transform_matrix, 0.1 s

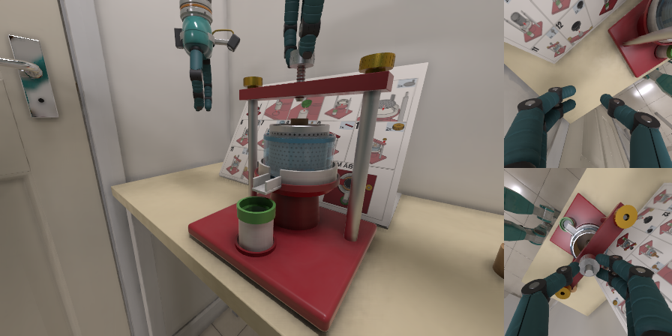R 433 154 254, 0 -1 -100, 85 53 -1, 21, tips 0 -20 145, 12 19 146, -12 18 146. L 465 384 201, -1 0 -100, -75 -66 1, 35, tips 0 27 146, 12 -26 147, -12 -26 147. Base. Head 34 15. Camera 170 52 173, 80 55 -26, 56 -83 0
right matrix: -0.532 0.847 -0.004 0.433 0.847 0.532 -0.007 0.154 -0.004 -0.007 -1.000 0.254; gripper: 0.021; thumb: 0.000 -0.020 0.145; index: 0.012 0.019 0.146; middle: -0.012 0.018 0.146
left matrix: 0.664 -0.748 -0.014 0.465 -0.748 -0.664 0.000 0.384 -0.009 0.010 -1.000 0.201; gripper: 0.035; thumb: 0.000 0.027 0.146; index: 0.012 -0.026 0.147; middle: -0.012 -0.026 0.147
base: 0.000 0.000 0.000
head: 0.600 0.262

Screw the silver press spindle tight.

right matrix: -0.046 0.999 -0.004 0.432 0.999 0.046 -0.012 0.155 -0.012 -0.004 -1.000 0.254; gripper: 0.007; thumb: 0.000 -0.007 0.140; index: 0.012 0.009 0.143; middle: -0.012 0.010 0.143
left matrix: 0.664 -0.748 -0.014 0.465 -0.748 -0.664 0.000 0.385 -0.009 0.010 -1.000 0.201; thumb: 0.000 0.027 0.145; middle: -0.012 -0.027 0.146
head: 0.597 0.261
